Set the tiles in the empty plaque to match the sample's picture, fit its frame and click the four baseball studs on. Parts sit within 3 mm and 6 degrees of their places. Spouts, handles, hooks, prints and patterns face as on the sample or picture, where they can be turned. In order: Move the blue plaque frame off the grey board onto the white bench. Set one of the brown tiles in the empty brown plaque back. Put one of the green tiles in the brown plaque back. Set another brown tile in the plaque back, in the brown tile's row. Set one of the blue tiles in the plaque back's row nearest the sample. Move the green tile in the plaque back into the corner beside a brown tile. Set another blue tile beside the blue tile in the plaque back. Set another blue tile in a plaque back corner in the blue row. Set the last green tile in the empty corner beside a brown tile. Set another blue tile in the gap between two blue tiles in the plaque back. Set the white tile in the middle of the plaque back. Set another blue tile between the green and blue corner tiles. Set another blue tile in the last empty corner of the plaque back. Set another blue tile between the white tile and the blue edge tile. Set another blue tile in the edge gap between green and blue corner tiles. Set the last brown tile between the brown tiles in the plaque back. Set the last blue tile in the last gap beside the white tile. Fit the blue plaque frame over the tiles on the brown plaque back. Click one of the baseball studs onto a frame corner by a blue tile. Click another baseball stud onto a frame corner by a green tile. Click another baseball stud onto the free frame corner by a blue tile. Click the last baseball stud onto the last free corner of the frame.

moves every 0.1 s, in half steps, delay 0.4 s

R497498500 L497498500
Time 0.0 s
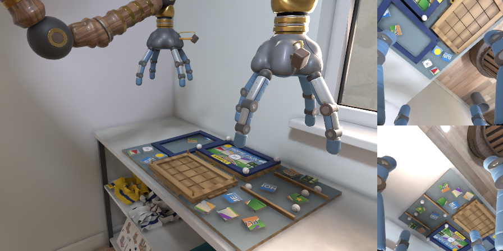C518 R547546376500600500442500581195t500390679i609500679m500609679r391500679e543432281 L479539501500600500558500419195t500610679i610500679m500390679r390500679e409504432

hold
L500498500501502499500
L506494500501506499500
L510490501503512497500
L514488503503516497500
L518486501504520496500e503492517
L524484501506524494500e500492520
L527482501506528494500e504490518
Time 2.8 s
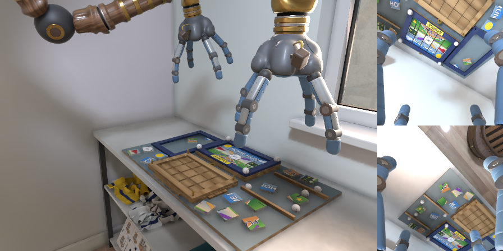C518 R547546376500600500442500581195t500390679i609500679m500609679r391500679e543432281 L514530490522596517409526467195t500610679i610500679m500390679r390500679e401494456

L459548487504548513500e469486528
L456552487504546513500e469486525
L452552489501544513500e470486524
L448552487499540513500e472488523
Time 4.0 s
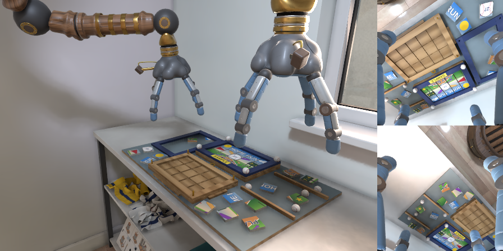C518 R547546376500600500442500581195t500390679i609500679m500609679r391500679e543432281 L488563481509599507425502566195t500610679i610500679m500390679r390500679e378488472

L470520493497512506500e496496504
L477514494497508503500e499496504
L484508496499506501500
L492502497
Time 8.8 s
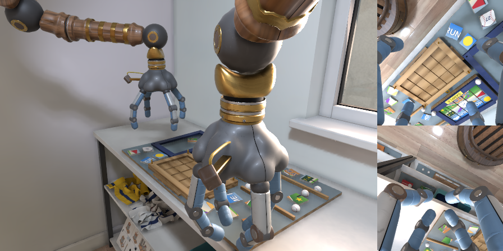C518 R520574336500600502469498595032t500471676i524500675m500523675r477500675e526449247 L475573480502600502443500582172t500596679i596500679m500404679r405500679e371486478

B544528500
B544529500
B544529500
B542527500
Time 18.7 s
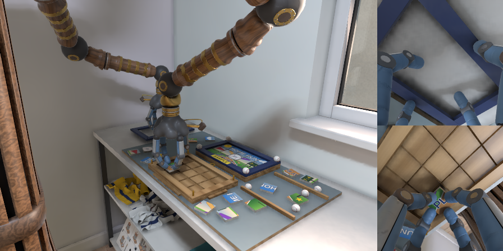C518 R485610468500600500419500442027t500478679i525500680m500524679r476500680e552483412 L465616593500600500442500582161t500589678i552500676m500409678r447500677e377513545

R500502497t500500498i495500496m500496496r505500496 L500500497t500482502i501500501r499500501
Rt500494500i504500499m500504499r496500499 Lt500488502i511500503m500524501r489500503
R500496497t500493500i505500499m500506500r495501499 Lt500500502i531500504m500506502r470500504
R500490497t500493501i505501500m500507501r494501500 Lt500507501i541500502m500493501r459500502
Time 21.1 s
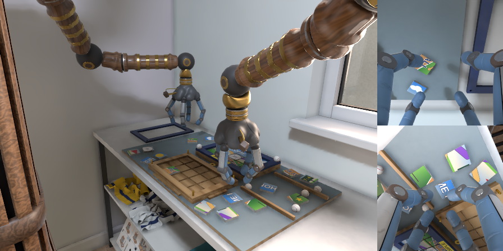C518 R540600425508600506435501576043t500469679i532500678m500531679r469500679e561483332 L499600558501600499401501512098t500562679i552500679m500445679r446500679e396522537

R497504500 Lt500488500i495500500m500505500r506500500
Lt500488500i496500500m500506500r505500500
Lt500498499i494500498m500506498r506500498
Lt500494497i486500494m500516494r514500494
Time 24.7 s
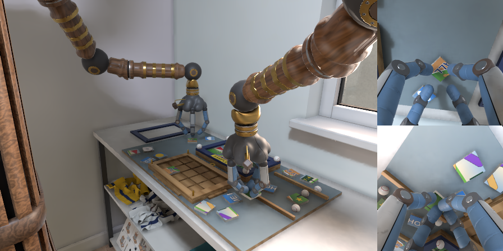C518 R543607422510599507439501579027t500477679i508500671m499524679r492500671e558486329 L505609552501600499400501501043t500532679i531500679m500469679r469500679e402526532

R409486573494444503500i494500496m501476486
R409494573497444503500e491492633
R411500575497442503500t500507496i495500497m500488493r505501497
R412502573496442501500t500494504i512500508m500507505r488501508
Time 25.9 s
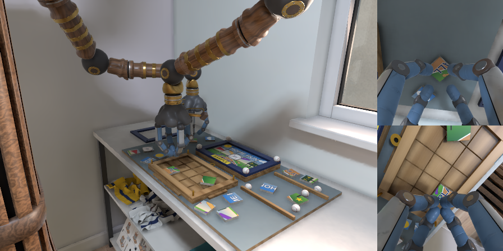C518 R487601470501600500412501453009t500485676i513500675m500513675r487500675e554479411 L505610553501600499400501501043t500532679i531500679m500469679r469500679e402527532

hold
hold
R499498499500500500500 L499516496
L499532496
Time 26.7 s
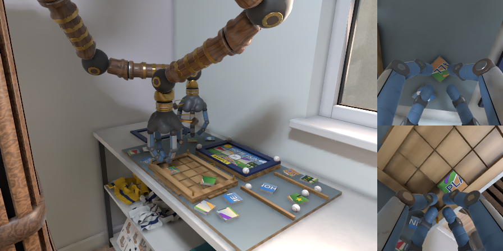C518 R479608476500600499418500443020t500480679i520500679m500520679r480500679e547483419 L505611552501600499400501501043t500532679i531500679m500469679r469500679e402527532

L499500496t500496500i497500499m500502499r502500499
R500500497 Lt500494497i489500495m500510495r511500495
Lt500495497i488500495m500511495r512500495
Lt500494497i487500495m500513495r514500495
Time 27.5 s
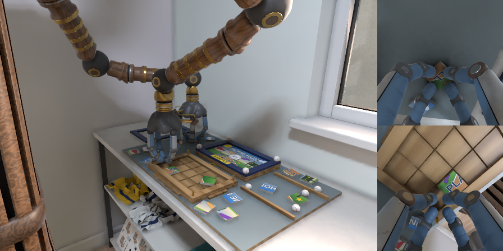C518 R480608476500600499418500443020t500480679i520500679m500520679r480500679e547483419 L505617552501600500400501501027t500523678i525500679m500476679r475500679e403528530

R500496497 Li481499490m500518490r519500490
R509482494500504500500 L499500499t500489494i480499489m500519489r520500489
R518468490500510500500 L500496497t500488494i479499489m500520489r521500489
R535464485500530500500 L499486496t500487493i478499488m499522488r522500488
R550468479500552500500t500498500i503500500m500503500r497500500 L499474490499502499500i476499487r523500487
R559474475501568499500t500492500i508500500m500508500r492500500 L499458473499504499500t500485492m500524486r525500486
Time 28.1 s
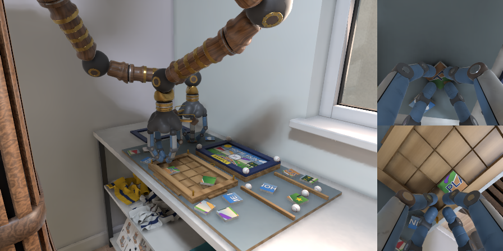C518 R480608476500600499417500444020t500480679i520500679m500520679r480500679e547483419 L505616552501600500400501501027t500523678i525501680m500476679r476500680e403528530

R567480471501576499500t500489500i511500500m500511500r489500500e531508424 L496448453500510500500i474499486m500525486e491496506
R572482471500578500500e530508419 L496446425501522501500t500484491i473499485m500526485r527500485e491496506
R576486469500576500500e524512417 L495450404501530501500t500483491i472499484m500527484r528500484e494500500
R581490468500576500500e520516415 L495462390499534501500t500482490i471499483m500528483r529500483e497506494
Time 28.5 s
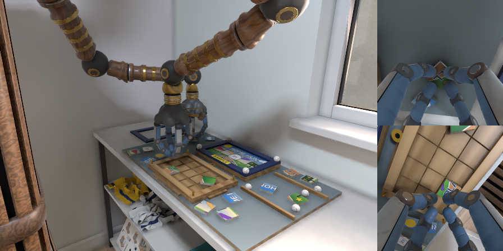C518 R489601473500600500405500470022t500479679i521500679m500521679r479500679e553481410 L505613551502600500400502502027t500523678i525501680m500476679r476500680e402528531

R584492468500574500500e514516415 L493470385499534501500i470499482m500529482r530500482e504506493
R584496468500572500500e510516417 L493478383500532503500t500481489i469499481m500530481r531500481
R585498466501572499500e505516422 L493484383499530501500t500480488i468499480m500531480r532500480
R585500466501572499500e500518426 L492490381499528501500t500479488i467499480m500532480r533500480
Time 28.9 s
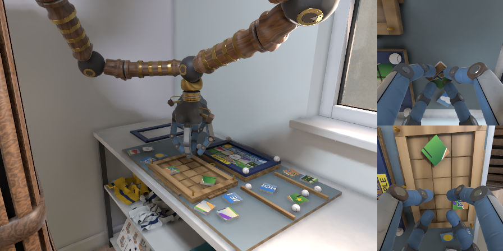C518 R506597466500600500404500529042t500469679i531500679m500531679r469500679e560483392 L504602534502600501402502519027t500523678i525501680m500476680r476500680e399529531

R585502466500572500500e496520431 L492492381499528501500t500479487i466499478m500533478r534500478
R584504468500572500500e492522438 L492498381499530501500
R582506469501574499500e487524442 L493502383499530501500t500478487i465499478m500534478r535500478
R579510469501574499500e483528449 L493506383499530501500
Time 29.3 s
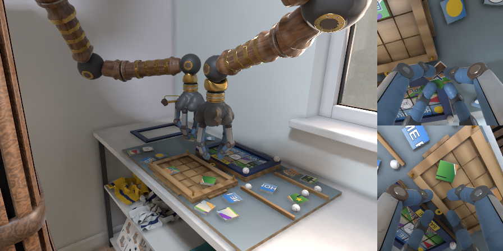C518 R525596459500600501436500577043t500469679i531500679m500531679r469500679e563487372 L503597508501600500409501542027t500523678i525501680m500476679r476500680e399531528

R578514471500576500500e482530456 L492510384500530500500
R575518471499576499500 L492516384500532500500
R569520473500574497500 L492522390499532501500
R564528476501558499500 L493532405497524500500
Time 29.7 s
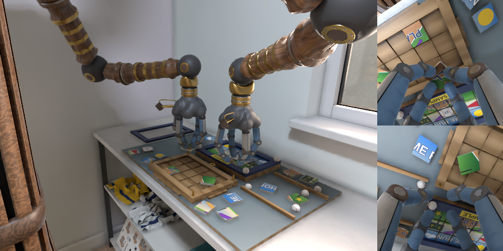C518 R544598452500600501488499599043t500469679i531500679m500531679r469500679e561491356 L501597481500600500421500562027t500523678i525501680m500476680r476500680e405533524

R554536478500538500500 L493536425499516499500
R535534487500520497500 L494536455
R516528496500506497500e497508508 L496530479
R501516499 L497516494
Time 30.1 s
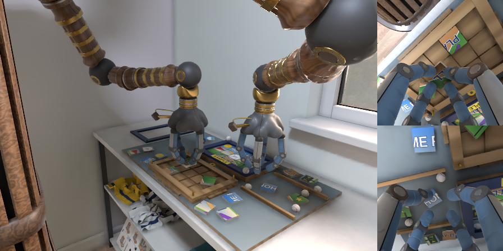C518 R561602446500600501544499590043t500469679i531500679m500531679r469500679e556499347 L500602456500600500438500579027t500523678i525500680m500476680r476500680e414535517

hold
hold
hold
R497514503 L499504501
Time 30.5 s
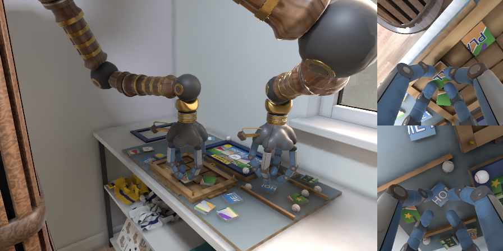C518 R568610443500600501555500583043t500469679i531500679m500531679r469500679e554503346 L500610447500600500442500582027t500523678i525500680m500476680r476500680e417538512

R496530504 L499512501
R496530504 L499514501
R497522500t500503500i496500500m500497500r503500500 L499512501
R497512500t500509500i491500500m500492500r508500500 L497508500t500485491i474500484m500525484r526500484
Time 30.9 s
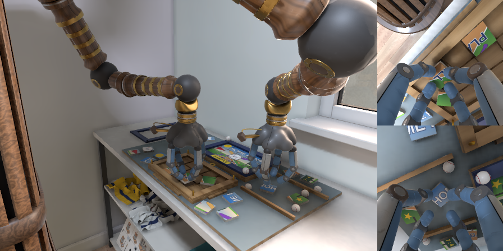C518 R568610443500600501555499583043t500469679i531500679m500531679r469500679e554503346 L500610447500600500442500581027t500523678i525500680m500476680r476500680e417538511

R497504500t500512500i488500500m500488500r512500500 Lt500497497i491500494m500508494r509500494
Rt500506498i491500496m500492497r509500497 Lt500506500i503499499m500496499r496500499
Rt500507496i488500494m500490495r511500495 L497496500t500507500i505499499m500494499r494499499
Rt500507496i487500494m500489494r512500494 L499492499t500508502i505499500m499493501r494499500
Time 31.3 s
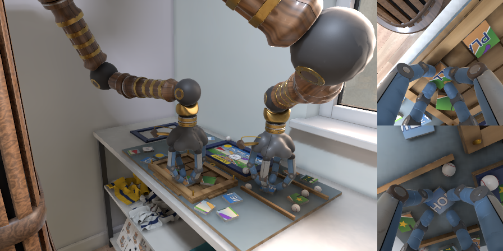C518 R568617444500600500555499584040t500470679i530500679m500530679r470500679e552506348 L500613448500600500442500581027t500523678i525500680m500476680r476500680e417538511

Ri486501494m500488495r513500494 L499488499t500503501
Rt500509496i485501493m500487494r514500493 Lm500498500r499500500
Ri484501492m500486493r516500492 L499496501
Rt500510495i483501491m500485492r517500492 Li499500500m500501500r501500500
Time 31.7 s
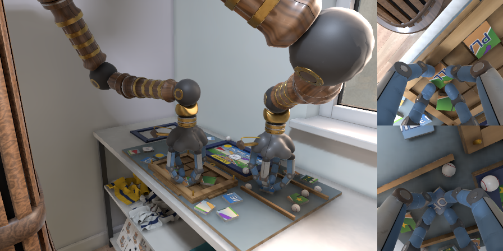C518 R568617444500600501555499584027t500477678i525499679m500524679r475500679e552506348 L500613448500600500442500581035t500528678i527500678m500473678r472500678e417539511

Rt500511495i481501491m500483492
Rt500512494i480501490m500482491r519500491 L497496503t500501500i501500500m500498500r499500500
R497500500i479501489m500481490r520500489 L499482510i502500500m500498500
R499496501t500513493i478501488m500480489r521500489 L504466521500494500500r498500500
R497486503t500514492i477501487m500479488r522500488 L510460544500474500500t500501500
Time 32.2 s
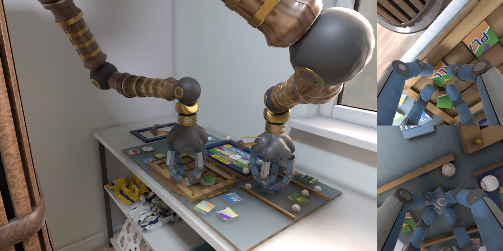C518 R568617444500600501555499584027t500477679i525499680m500524679r475500679e552506348 L500611447500600500442500581040t500530679i530500679m500470678r470500679e417538511

R494474503500498500500t500515492i476501487m500478488r523500487 L513460564500452500500
R486454506500492500500t500516492i475500486m500477487r525500487e516476499 L515466581500436500500
R477440511500482500500t500516491i473500485m500475486r526500486e523466503 L518474589500426500500
R466438520500456500500t500517490i472500484m500474485r527500484e527458516 L519480596501424501500
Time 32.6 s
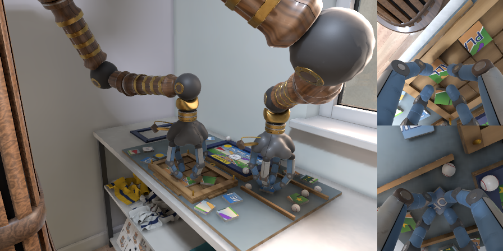C518 R568616444500600501555499584027t500477679i524499680m500524679r475500680e552506348 L501608450500600500440500580042t500531679i531500679m500469679r469500679e417538512

R456446527500430500500e531452528 L519484599501428501500
R449456531499420499500t500519489i470500482m500472483r529500482e531452540 L521488603503432500500
R443466534499418499500e525458548 L524490606501434499500
R439474538499416501500t500520488i468500480m500470481r531500481e521462555 L524492606501434499500
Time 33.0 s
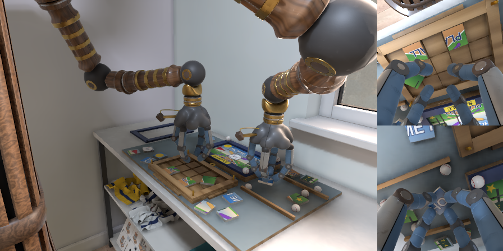C518 R565607445500600501549499587027t500478679i524500680m500524679r475500680e555502347 L505600467500600499411501545043t500532679i531500679m500469679r468500679e410540511

R436480538499418501500t500521488i467500480m500469481r532500480e517466562 L522496605503434500500
R432484539500420500500t500522487i466500479m500468480r533500479e514468565 L524500606503436500500
R431490541500420500500i465500478m500467479r534500479 L524500606501436499500
R431494541500420500500t500523486i464500477m500466478r535500478 L524502606501434499500
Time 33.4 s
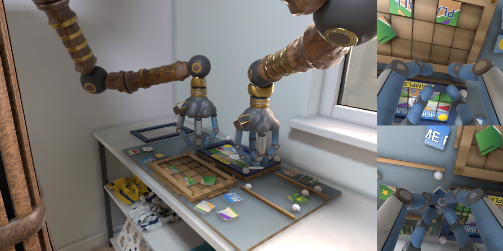C518 R555598452501600501492499600027t500478679i524500680m500524679r475500680e561491354 L510597490500600499400500492043t500532679i532500679m500469679r468500679e409542508

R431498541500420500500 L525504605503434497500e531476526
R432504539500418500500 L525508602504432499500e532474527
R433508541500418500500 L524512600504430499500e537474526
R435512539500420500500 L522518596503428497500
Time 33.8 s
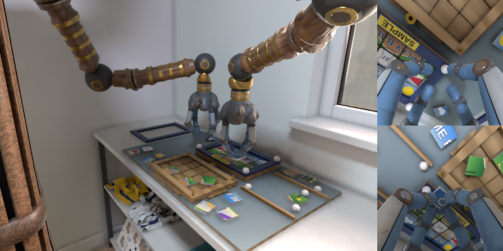C518 R540595461500600501435500576027t500478679i524500680m500524679r475500680e564484368 L516597514499600499417499444043t500532679i532500679m500469679r468500679e413540511

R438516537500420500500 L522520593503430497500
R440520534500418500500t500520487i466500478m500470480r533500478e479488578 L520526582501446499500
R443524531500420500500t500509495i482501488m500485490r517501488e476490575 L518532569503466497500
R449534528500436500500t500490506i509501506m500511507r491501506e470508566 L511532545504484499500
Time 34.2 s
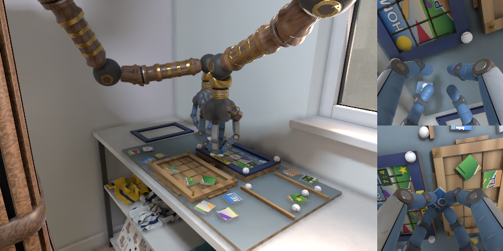C518 R525596470500600500402500522027t500478679i524500680m500524679r475500680e563480384 L521600537499600499457499410043t500532679i532500679m500469679r468500679e420535516

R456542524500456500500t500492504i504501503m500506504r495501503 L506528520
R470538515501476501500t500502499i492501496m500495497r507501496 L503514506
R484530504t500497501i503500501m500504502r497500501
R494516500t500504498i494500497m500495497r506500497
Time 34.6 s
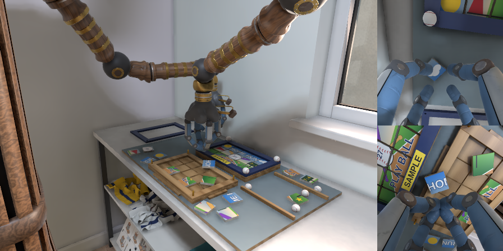C518 R512600479500600500408500460000t500489672i510499673m500509671r490499672e559477402 L526606556499600499499499400043t500532679i532500679m500469679r468500679e428529520

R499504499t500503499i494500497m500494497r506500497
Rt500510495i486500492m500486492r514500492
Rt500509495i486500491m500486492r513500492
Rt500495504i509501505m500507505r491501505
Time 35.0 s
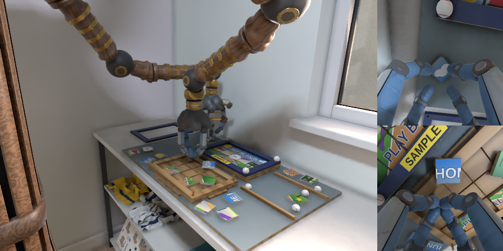C518 R505609483500600499419500441007t500486675i511500674m500512674r488500674e553482410 L527610559499600500500500400043t500532679i532500679m500469679r468500679e430527521

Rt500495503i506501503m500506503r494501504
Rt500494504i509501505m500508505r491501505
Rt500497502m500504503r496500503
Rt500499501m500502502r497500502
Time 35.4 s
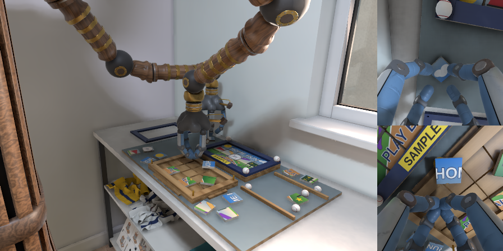C518 R505610483500600500419500442004t500487675i509499674m500511674r490499673e553483410 L527610559500600500500500400043t500532679i532500679m500469679r468500679e430528520

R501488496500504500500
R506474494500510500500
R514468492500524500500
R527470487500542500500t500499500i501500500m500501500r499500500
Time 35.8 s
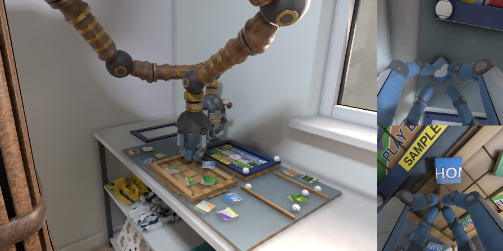C518 R505610483500600500419500442018t500481679i518500679m500519679r482500679e553483410 L527610559500600500500500400043t500532679i532500679m500469679r468500679e430528520

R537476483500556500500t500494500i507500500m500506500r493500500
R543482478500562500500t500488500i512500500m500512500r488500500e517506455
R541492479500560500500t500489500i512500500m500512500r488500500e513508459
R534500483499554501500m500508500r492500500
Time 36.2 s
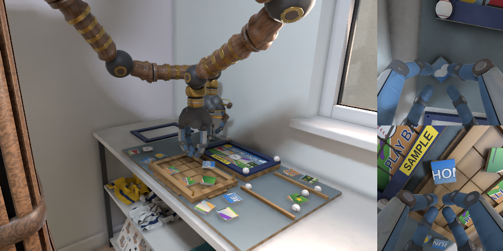C518 R508605482500600500411500454018t500481679i519500679m500519679r481500679e555481407 L527610559500600500500500400043t500532679i532500679m500469679r468500679e430528520

R521508487499538501500
R514516492500520500500
R507512496
R501504496
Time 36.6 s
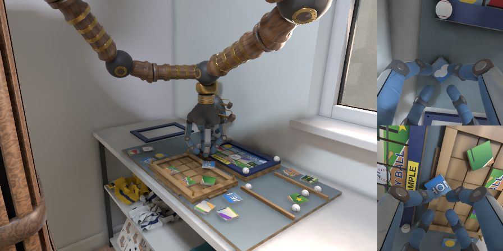C518 R517602478500600500400500498040t500470679i529500679m500529679r471500679e559482397 L527610559500600500500500400043t500532679i532500679m500469679r468500679e430528520

hold
R499498499
hold
R497510500
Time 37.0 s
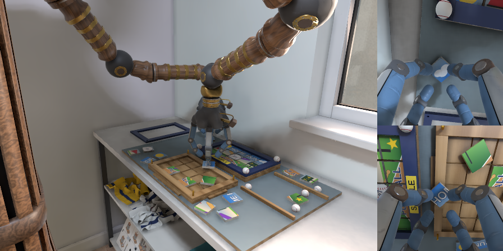C518 R520604477499600500401499512043t500469679i532500679m500531679r469500679e559486393 L527610559500600500500500400043t500532679i532500679m500469679r468500679e430528520

R497528500500500497500
R497532500
R499526499t500501500i499500500m500499500r501500500
R500516497t500507500i493500500m500493500r506500500
R499508499t500512500i488500500m500488500r512500500
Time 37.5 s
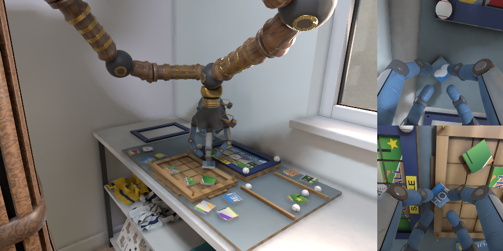C518 R520605477499600500401499512043t500469679i532500679m500531679r469500679e559486393 L527610559500600500500500400043t500532679i532500679m500469679r468500679e430528520

Rt500509500i491500500m500491500r509500500
Rt500503497i493500496m500493496r507500496
Rt500506497i489500495m500490495r510500495
Rt500507496i488500494m500489494r511500494
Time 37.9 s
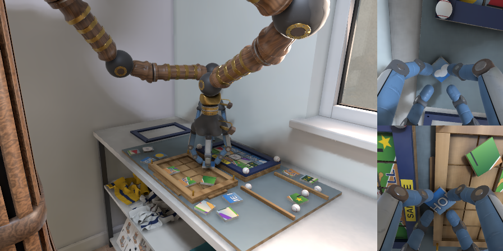C518 R520612477500600500401500512040t500471679i530500679m500530679r470500679e556490394 L527610559500600500500500400043t500532679i532500679m500469679r468500679e430528520

Rt500508497i487500495m500488495r512500495
Rt500509496i485500494m500486494r514500494
Ri484500493m500485493r515500493
Rt500510495i483500492m500484492r516500492
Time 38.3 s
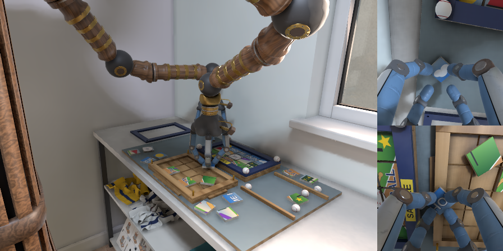C518 R520612477500600500401500512027t500477678i526500679m500524679r475500679e556490394 L527610559500600500500500400043t500532679i532500679m500469679r468500679e430528520

Rt500511494i482500491m500483491r517500491
R497494497t500512494i481500490m500482490r518500490
R496482499500498500500t500513493i480500489m500481489r519500489e504486507
R487470504500484500500t500514493i479500488m500479489r520500489
R479464507500466500500t500514492i477500487m500478487r522500488
R466470511500446500500t500515492i476500487m500477487
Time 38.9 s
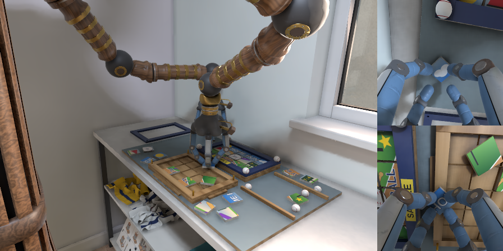C518 R520611477500600500401500512027t500477679i525500680m500523679r476500679e556490394 L527610559500600500500500400043t500532679i532500679m500469679r468500679e430528520

R452482517500430500500t500516491i475500486m500476486r524500487
R449500517500430500500t500517491i474501485m500475485r525500486e486480554
R458514514501438501500t500518490i473501484m500474484r526500485e483488548
R472522508501458501500i472500484m500473484r527500484
